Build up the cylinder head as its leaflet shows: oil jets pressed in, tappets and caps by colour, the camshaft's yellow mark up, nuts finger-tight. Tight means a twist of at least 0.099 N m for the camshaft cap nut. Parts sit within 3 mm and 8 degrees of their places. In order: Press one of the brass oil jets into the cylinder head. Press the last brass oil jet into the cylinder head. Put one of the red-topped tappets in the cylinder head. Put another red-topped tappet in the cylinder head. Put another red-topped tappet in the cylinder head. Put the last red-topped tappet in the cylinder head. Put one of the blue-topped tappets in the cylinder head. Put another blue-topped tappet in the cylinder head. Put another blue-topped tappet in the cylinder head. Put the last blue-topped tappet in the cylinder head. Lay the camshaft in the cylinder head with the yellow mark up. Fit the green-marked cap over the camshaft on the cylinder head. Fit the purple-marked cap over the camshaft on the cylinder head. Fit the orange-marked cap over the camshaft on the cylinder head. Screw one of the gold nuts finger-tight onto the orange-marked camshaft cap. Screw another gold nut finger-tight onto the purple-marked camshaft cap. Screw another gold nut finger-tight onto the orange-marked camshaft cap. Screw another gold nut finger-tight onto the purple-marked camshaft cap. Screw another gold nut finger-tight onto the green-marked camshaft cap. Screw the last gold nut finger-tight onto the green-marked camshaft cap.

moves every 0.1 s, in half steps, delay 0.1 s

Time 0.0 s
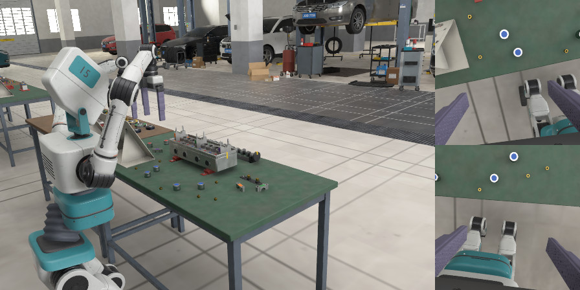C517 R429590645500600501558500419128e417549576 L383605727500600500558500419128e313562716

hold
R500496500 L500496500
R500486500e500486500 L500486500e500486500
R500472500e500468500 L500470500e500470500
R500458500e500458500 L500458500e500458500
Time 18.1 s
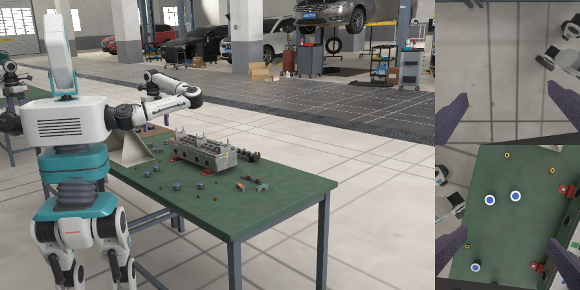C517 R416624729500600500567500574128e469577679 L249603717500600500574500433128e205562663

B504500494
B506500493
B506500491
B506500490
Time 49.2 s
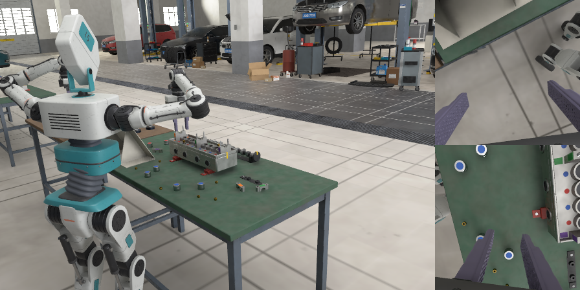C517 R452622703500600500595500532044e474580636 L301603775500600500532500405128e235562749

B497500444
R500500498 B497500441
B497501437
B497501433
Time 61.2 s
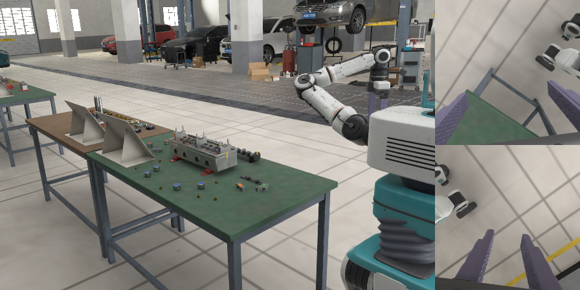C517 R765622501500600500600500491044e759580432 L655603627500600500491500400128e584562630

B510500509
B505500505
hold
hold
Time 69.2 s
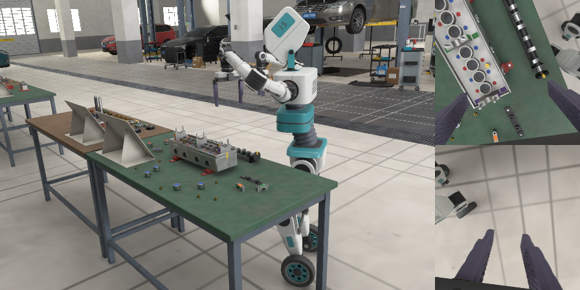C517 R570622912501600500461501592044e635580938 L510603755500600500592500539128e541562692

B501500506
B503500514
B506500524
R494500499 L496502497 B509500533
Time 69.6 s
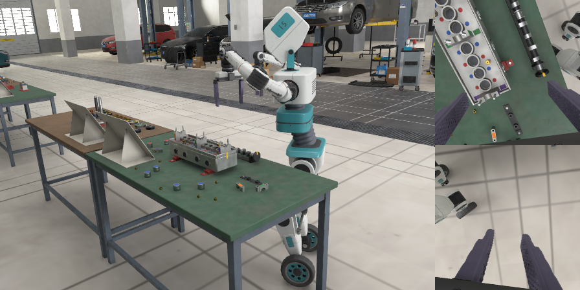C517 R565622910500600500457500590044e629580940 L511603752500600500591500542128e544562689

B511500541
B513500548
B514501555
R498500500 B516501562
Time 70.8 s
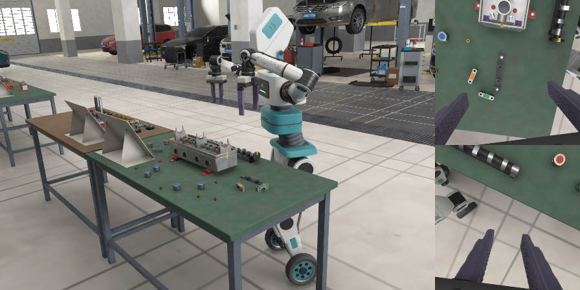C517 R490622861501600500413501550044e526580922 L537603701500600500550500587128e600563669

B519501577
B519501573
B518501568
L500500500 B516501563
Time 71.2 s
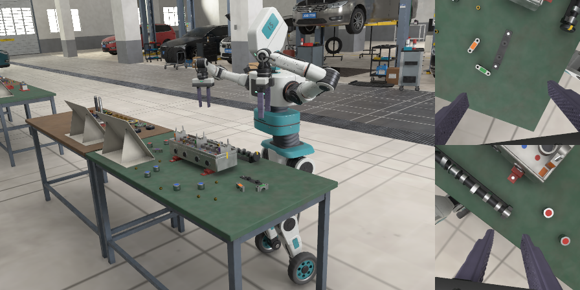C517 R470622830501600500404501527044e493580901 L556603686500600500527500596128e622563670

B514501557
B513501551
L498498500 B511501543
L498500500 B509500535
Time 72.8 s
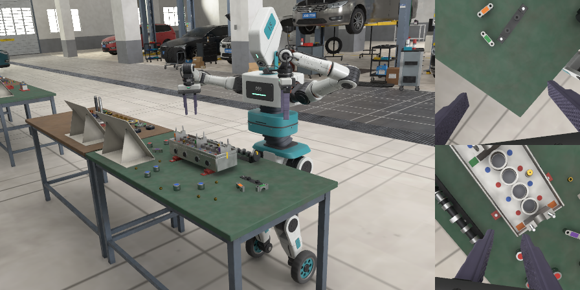C517 R452629814501600500400501508044e472585882 L572603678500600500508500600128e642562676

R435546570500500502510
R435544570
R435544570502502502505
R435544570
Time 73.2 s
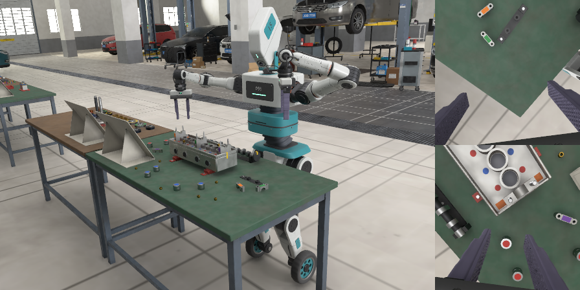C517 R438639829501600500400501509059e479589890 L572603678500600500508500600128e642562676

R436546568
R436546568
R435544570
R435544570
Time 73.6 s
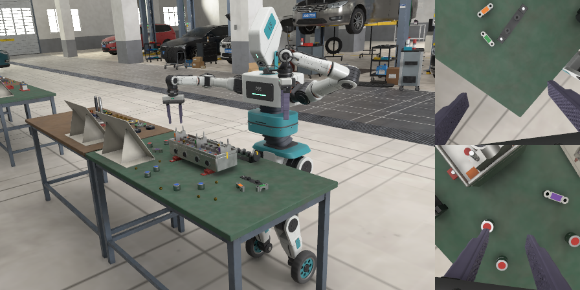C517 R423650847501600500400501509059e482590892 L572603678500600500508500600128e642562676

R434544567
R436548566
R441552560
R453562546
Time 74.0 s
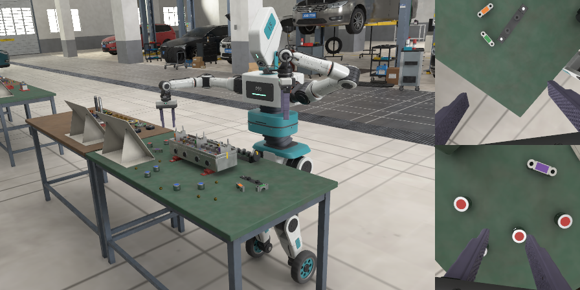C517 R411659860501600500400501509059e479590890 L572603678500600500508500600128e642562676

R470568528
R484558512
R494538501500502502500
R498518498
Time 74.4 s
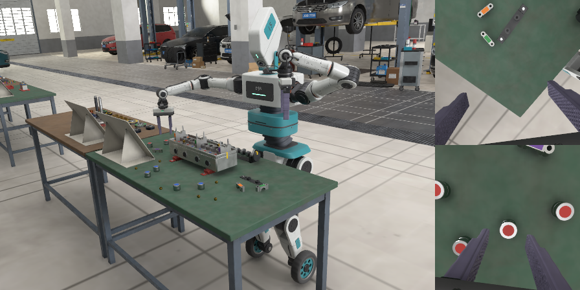C517 R407671864500600500400500509059e477591888 L572603678500600500508500600128e642562676

hold
R500500498
hold
R500502500
R500512500
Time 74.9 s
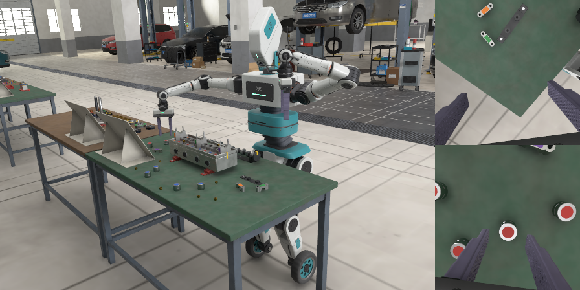C517 R407672864500600500400500510059e477591888 L572603678500600500508500600128e642562676

R500524500500500500495
R498538500
R498546500500500502487
R500538500
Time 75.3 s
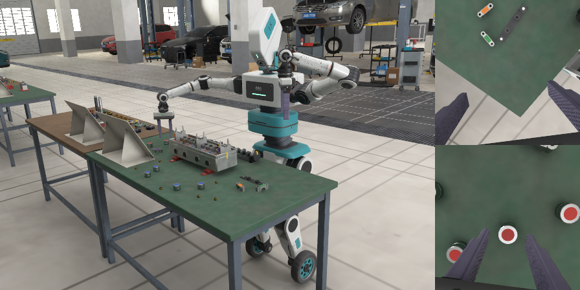C517 R407678864500600500400500510046e476592886 L572603678500600500508500600128e642562676

R500522500
R500510500
hold
hold
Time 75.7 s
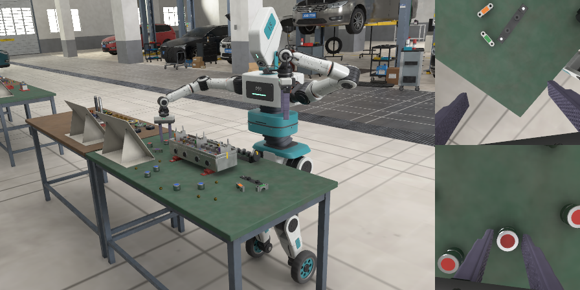C517 R407683864499600500400499510046e476593886 L572603678500600500508500600128e642562676

R500500500500500500460
R500500500500500500460
R500500500500500500460
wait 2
R500500500500500500490
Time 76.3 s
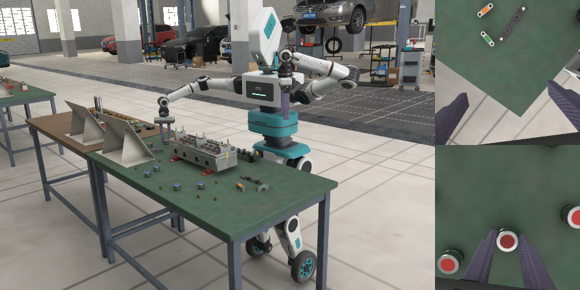C517 R407683864499600500400499510034e476593886 L572603678500600500508500600128e642562676

R500500500500500500490
R500500500500500500490
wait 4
R500478500
R502452498500498500500
R508426487500492500500
R516408474500486500500
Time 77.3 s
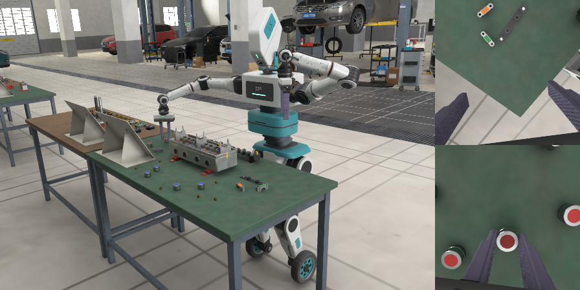C517 R408674863499600500400499507034e478591888 L572603678500600500508500600128e642562676

R524406457500484498500
R530412446500484498500
R535420436500484498500
R540424431500484498500
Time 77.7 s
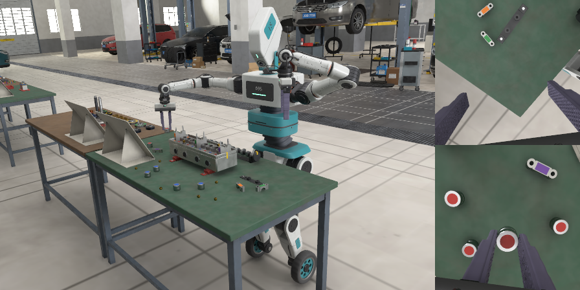C517 R413656854499600500400499496034e479590890 L572603678500600500508500600128e642562676

R543432427500484498500
R543438423500484498500
R546446418500482498500
R551454412498482498500
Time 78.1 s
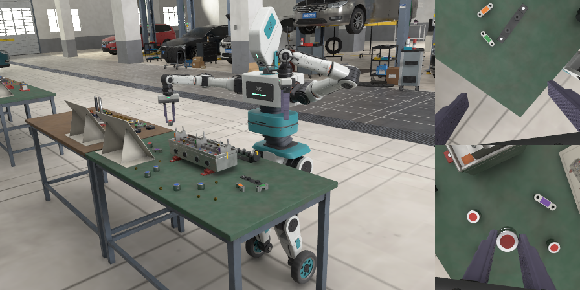C517 R422641837499600501401499484034e476589886 L572603678500600500508500600128e642562676

R551464410498484498500
R552472408500484498500e471486462
R554482407500484498500e470480455
R554492409498484498500
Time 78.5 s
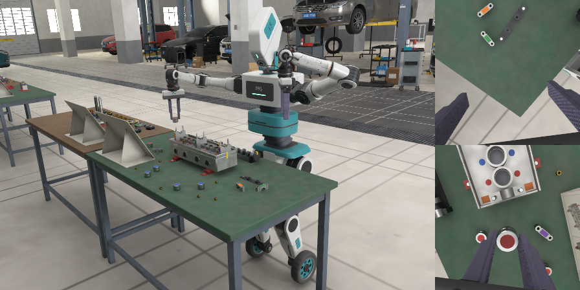C517 R434634815500600501404500470034e469586878 L572603678500600500508500600128e642562676

R548514416498484500500
R540538429498486500500
R526564457498488500500
R510576483498490500500
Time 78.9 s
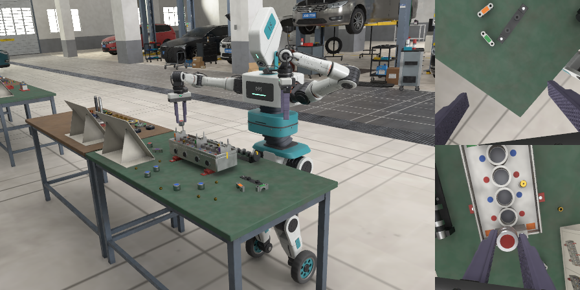C517 R442639800499600500408500461034e464586870 L572603678500600500508500600128e642562676

R502564498
R500542500
R500520500500500500500
hold
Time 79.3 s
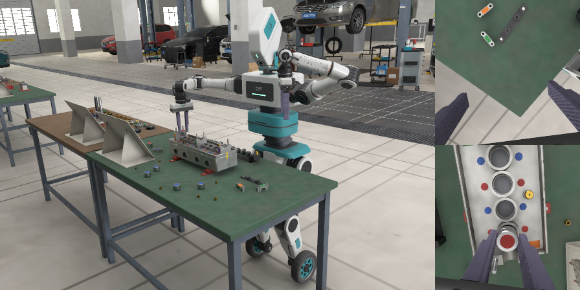C517 R443651799500600500409500458034e465589871 L572603678500600500508500600128e642562676

hold
hold
R498500502
R496502501
R496506501500502500500
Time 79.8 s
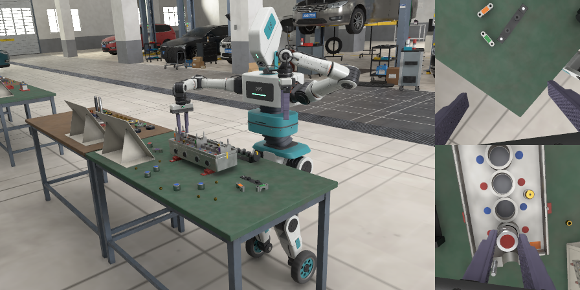C517 R442652800500600500409500458034e465589871 L572603678500600500508500600128e642562676

R498508502
R500510502
R500510500
R500510500
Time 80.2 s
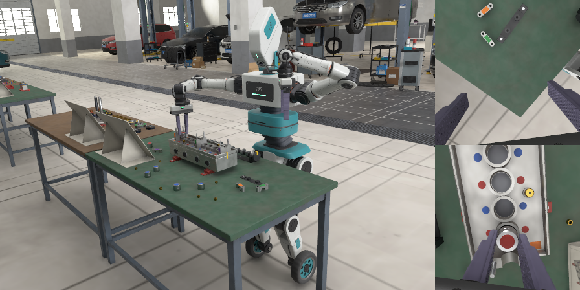C517 R442654800500600500409500459034e465590871 L572603678500600500508500600128e642562676

R500510500
R500510500
R500510500
R500510500
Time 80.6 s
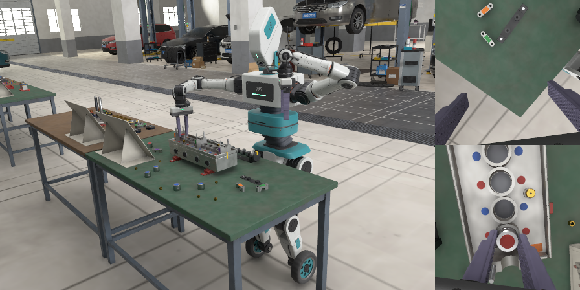C517 R442656800500600500409500459034e465590871 L572603678500600500508500600128e642562676

R500510500
R500510500
R500510500
R500510500
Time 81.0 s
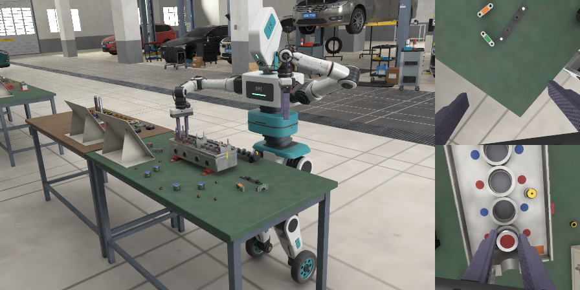C517 R442658800500600500409500459034e465591871 L572603678500600500508500600128e642562676

R500512500
R500500500
hold
hold
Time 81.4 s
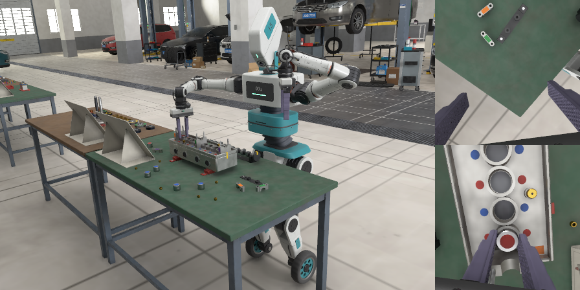C517 R442658800500600500409500459034e465591871 L572603678500600500508500600128e642562676

hold
hold
hold
R500502500500500500512
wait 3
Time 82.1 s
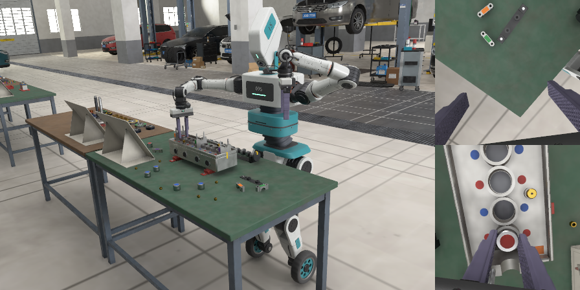C517 R442658800499600500409499459045e465591872 L572603678500600500508500600128e642562676

hold
hold
R500494500
R500476500
R500452502
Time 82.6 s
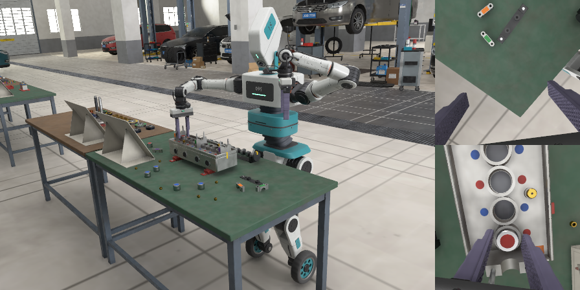C517 R442656800500600500409499459046e465590872 L572603678500600500508500600128e642562676

R503426510
R506414525500500500505
R518434557
R524464586500500500510
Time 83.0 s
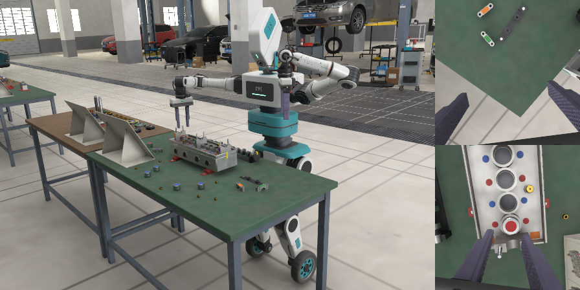C517 R444640806499600499409499459046e468588876 L572603678500600500508500600128e642562676

R524486600
R517496604500500498514
R499504605
R480516598
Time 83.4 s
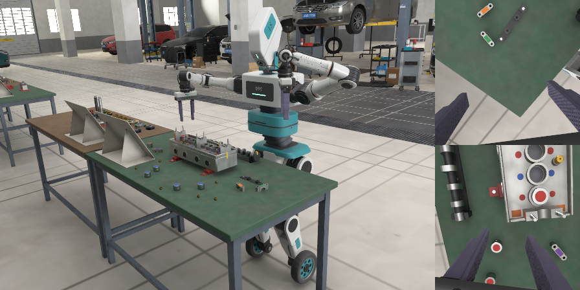C517 R447639831499600499409499459060e483590893 L572603678500600500508500600128e642562676

R474546583
R475572565e540510528 Le502500500
R481588548
R485592536
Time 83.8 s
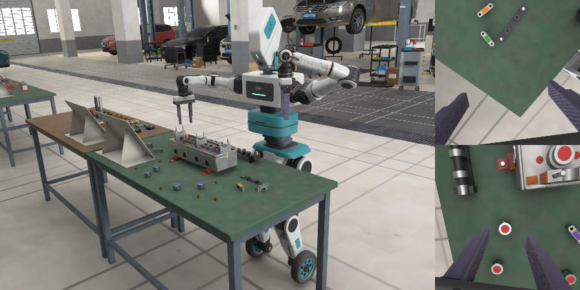C517 R443652843500600499409500459060e492591900 L572603678500600500508500600128e642562676

R490592525
R494582513
R497562506
R500538502
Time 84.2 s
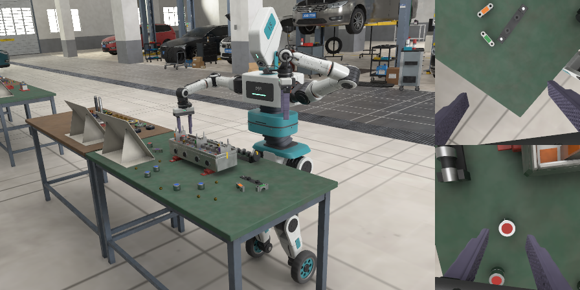C517 R441670847500600499409500459060e493590900 L572603678500600500508500600128e642562676

R500516500
hold
hold
R502512500
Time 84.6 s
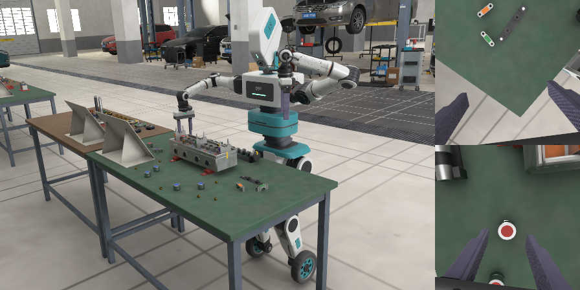C517 R441672847500600499409499459060e493590900 L572603678500600500508500600128e642562676

R502526498500500500494
R500538498
R500542498502500500486
R500536498
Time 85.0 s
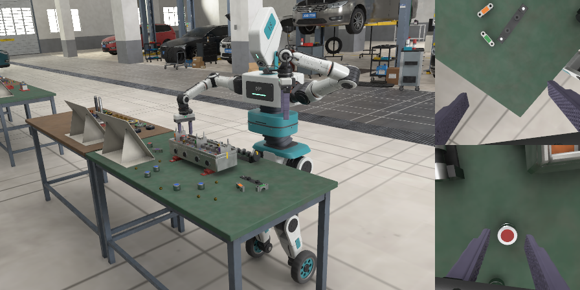C517 R442680847500600500409500459046e491590899 L572603678500600500508500600128e642562676

R500524500
R500510500
hold
hold
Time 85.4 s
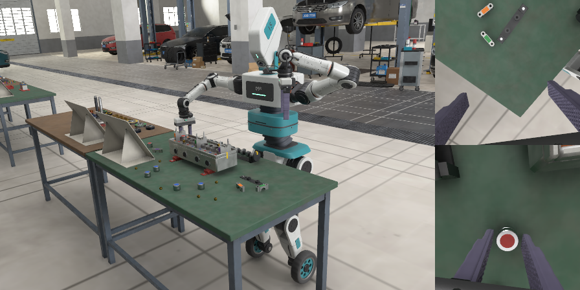C517 R442683847500600500409500459046e490590898 L572603678500600500508500600128e642562676

R500500500500500500460
R500500500500500500460
R500500500500500500460
hold
R500500500500500500490
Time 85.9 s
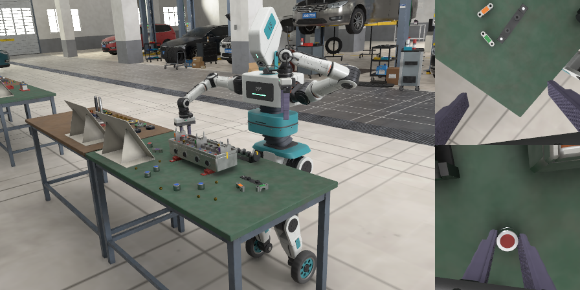C517 R442683847500600500409500459033e490590898 L572603678500600500508500600128e642562676

R500500500500500500490
R500500500500500500490
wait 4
R500480500
R500458498e511504508
R506432487500496500500e513506508
R514414474500494500500e506504501
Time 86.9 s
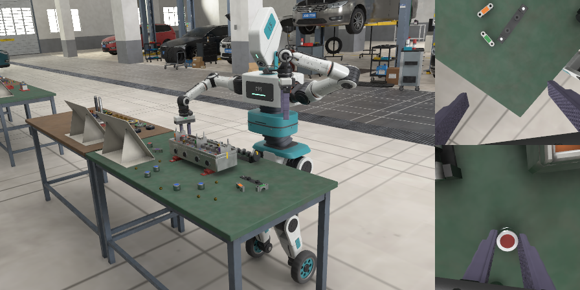C517 R442674846499600500409499458033e492591900 L572603678500600500508500600128e642563676

R520412456500494500500e491502495
R526422443500494498500
R530430434500494498500
R531434428500494498500
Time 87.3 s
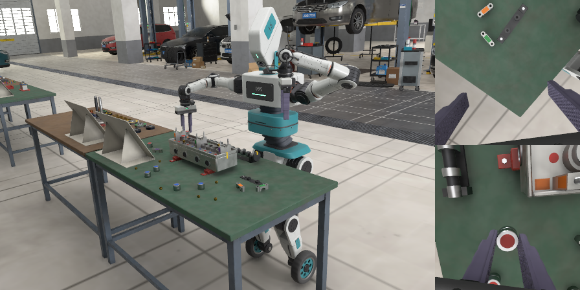C517 R446658836499600500411499454033e488591897 L572603678500600500508500600128e642562676

R533440424500494498500
R535444422500494500500
R536448418498494500500
R536454416498494500500
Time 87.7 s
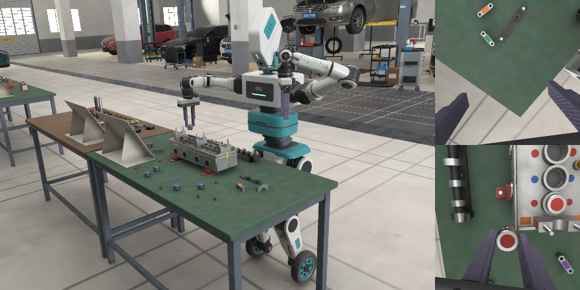C517 R454645819499600500413499450033e477589887 L572603678500600500508500600128e642562676

R539460415500494498500e443482429
R541466413500494498500e447474422
R541470409498494500500
R541476409498494500500
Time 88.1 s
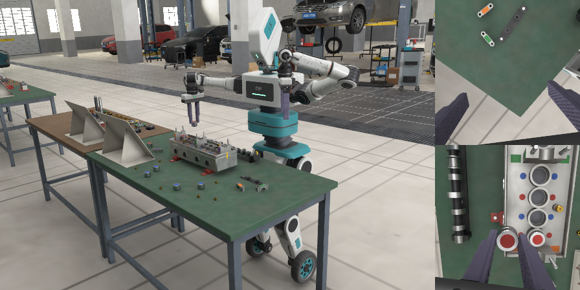C517 R463636797499600500416500446033e465584871 L572603678500600500508500600128e642562676

R540484407498494500500
R542490405498494500500
R542494405498492500500
R542496407e484482401
